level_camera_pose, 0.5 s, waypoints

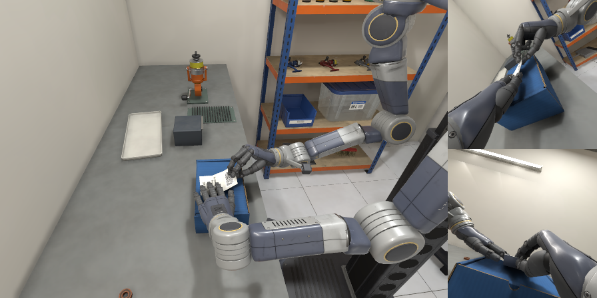R 34 503 530, -77 43 -47, -51 -86 5, 0, tips 15 40 124, 23 51 125, 6 53 126, -10 43 56, -22 42 51. L -6 579 424, -7 95 30, 23 31 -92, 30, tips 55 -104 74, 27 -144 96, 4 -153 102, -17 -145 97, -40 -123 85. Base. Camera 616, 1 61 79, 100 -1 0
R509626383423543453449414505000t500500500i500500500m500500500r500500500l500500500 L498645356493595530523531408030t500500500i500500500m500500500r500500500l500500500 B500500500

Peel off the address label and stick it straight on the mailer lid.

R509626383423543453450414505001t503513495i498491496m499494497 L499648356493595530523531408030t501500500l500500501
